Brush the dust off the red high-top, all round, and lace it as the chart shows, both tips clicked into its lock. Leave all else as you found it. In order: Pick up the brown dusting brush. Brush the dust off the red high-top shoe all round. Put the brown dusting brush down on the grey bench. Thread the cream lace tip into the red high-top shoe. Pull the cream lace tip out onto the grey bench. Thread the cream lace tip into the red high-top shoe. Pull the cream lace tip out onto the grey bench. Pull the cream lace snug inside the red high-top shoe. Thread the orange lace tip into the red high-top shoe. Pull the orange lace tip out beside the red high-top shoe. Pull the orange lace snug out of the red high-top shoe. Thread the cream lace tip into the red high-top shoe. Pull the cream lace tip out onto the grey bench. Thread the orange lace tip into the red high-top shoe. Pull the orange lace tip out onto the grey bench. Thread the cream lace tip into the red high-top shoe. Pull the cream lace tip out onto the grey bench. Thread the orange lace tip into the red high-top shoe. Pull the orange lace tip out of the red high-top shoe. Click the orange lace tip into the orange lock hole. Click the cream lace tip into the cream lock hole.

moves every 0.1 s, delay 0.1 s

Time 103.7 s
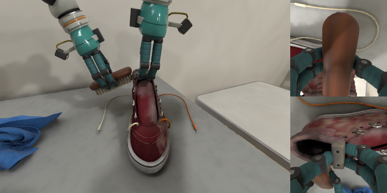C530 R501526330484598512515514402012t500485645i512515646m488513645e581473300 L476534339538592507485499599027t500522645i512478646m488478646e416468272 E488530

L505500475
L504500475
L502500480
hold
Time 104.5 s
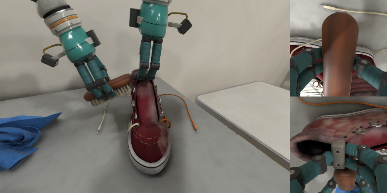C530 R500526330484598511515514402012t500486645i512515646m488514645e581473300 L477534326538592506484500599027t500522645i512478646m488478646e407465267 E488530

L501500513
L499500521
L497500524
L497501523
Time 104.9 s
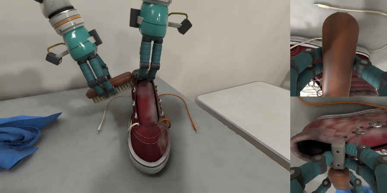C530 R500526330484598511515514402012t500485645i512515646m488514645e581473300 L477534331538592506484500599027t500522645i512478646m488478646e410467269 E488530

L498500523
L498500523501501500500
L498500522501503500500
L499500522500503500500
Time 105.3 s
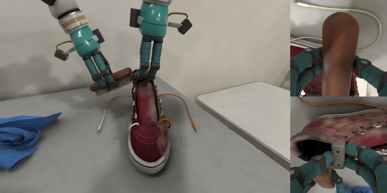C530 R500526330485598511515514402012t500485645i512515646m488514645e581473300 L476534340538592505485500599027t500522645i512478646m488478646e417470273 E488530

L500500522500503500500
hold
L500500495500499501500
L500500483501497501500
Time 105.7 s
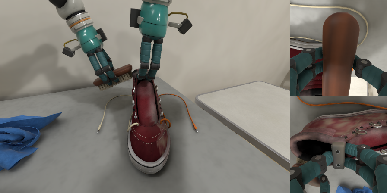C530 R501526330485598511515514402012t500485645i512515646m488514645e581473300 L475534348539592503490501599027t500522645i512478646m488478646e428472276 E488530

L502500478500497500500
L504500477500497500500
L507501475
L505500477
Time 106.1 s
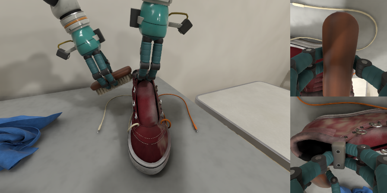C530 R501526330485598511515514402012t500486645i512515646m488514645e581473300 L476534340538592506485500599027t500522645i512479646m488479645e417470272 E488530

L505500477
L505500477
L504500476
L502500486
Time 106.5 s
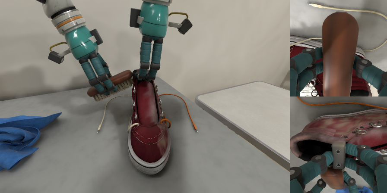C530 R501526330485598511515514402012t500486645i512515646m488514645e581473300 L477534331538592507484499599027t500522645i512479646m488479645e410469269 E488530

L500500505
L499501518
L498501523
L497500523
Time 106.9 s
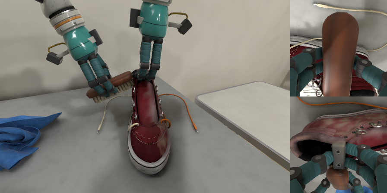C530 R500526330485598511515514402012t500486645i512515646m488514645e581473300 L477534331538592506485500599027t500522645i512479646m488478645e410470269 E488530

L497499523
L498500523500501500500
L498500523500502500500
L500500523501502500500
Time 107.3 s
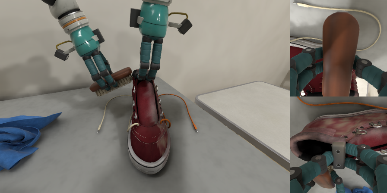C530 R501526330485598511515514402012t500486645i512515646m488514645e581473300 L476535340538592505486500599027t500522645i512479646m488478645e418472273 E488530

L501499523501502500500
L501499518500502500500
L502500509
hold
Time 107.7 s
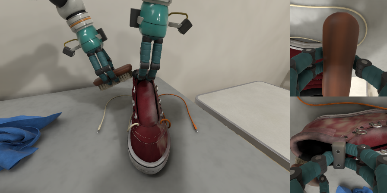C530 R501526330485598511515514402012t500486645i512515646m488514645e581473300 L475534349539592503490501599027t500522645i512479646m488478645e430473276 E488530

hold
L494498498
L489496496
L484494487500498502500
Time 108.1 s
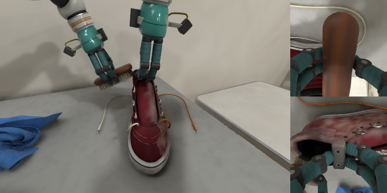C530 R500526330484598511515514402012t500486645i512515646m488514645e581473300 L475534349539592503490500600027t500522645i512479646m488478645e430473276 E488530

L483493476499497503500
L488494463498496506500
L495496453497495508500e461483483
L500497447497494509500e467480484
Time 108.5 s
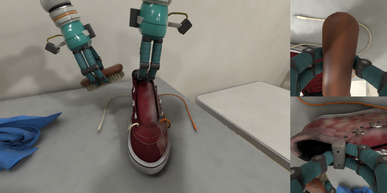C530 R500526330484598511515514402012t500486645i512515646m488514645e581473300 L469532339534594504486501599027t500522645i512479646m488478645e414470271 E488530

Ri500474488m500475488 L501498443496494509500e473480485
L501498442496494510500
L502497445497493510500
L512498450498494509500
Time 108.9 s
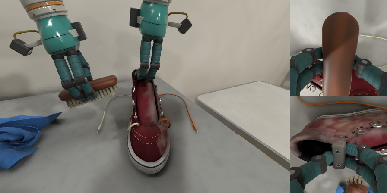C530 R500526330484598511515514402012t500486645i512515646m488514645e581473300 L468531316520598503477502597027t500522645i512479646m488478645e402461265 E488530

L524498457498495508500
L536499464497495507500
L545500470498496506500e537493521
L549501472499496505500e545493522
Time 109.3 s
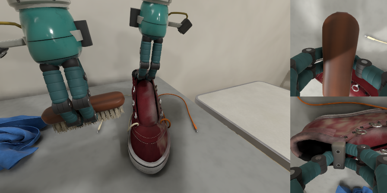C530 R500526330485598511515514402012t500486645i512515646m488514645e581473300 L477530297508600502468501595027t500522645i512479646m488478645e405457267 E488530

L550500474499496505500
L551502481499497504500
L553504489
L554506498500499501500
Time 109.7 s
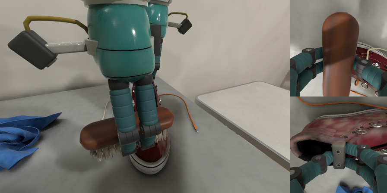C530 R500526330485598511515514402012t500486645i512515646m488514645e581473300 L499531286501600501463499593027t500522645i512479646m488478645e426456275 E488530

L555507503
L554509505e554508503
L551512505e551510499
L536524505e538517497
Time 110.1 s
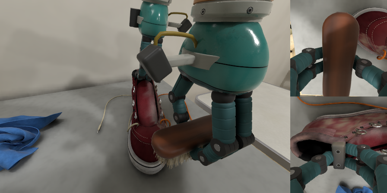C530 R500526330485598511515514402012t500486645i512515646m488514645e581473300 L522534286499600500462499593027t500522645i512479646m488478645e450460278 E488530

L521536503e523524497
L508541502e512525497
L502538500e506523498
L500526500e502515498
